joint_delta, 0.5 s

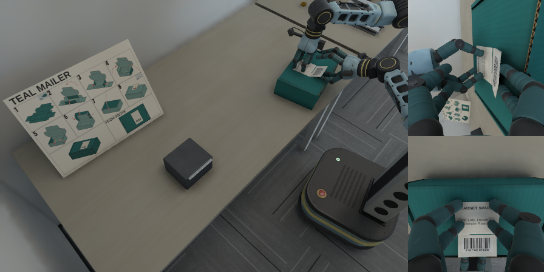R joints 32 -3 -43 72 19 -97 132, 468 -5 846, 1 0 -100, 0 -100 0, 37, tips 19 -27 131, 19 27 131, -19 27 131, -19 -27 131. L joints -15 11 -54 106 113 53 -107, 391 -1 876, 91 -8 -40, -40 4 -92, 69, tips 19 42 131, 19 -43 131, -19 -43 131, -19 42 131. Torso joints 780. Base. Camera 276 957 1619, 33 -47 -81, -83 -56 -1

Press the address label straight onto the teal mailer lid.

R498500504489506509496503t499499501i500503502m500500500r500500501 L496502499511510504488522t500521497i500500500m500500500r500535491 T498 B500500500
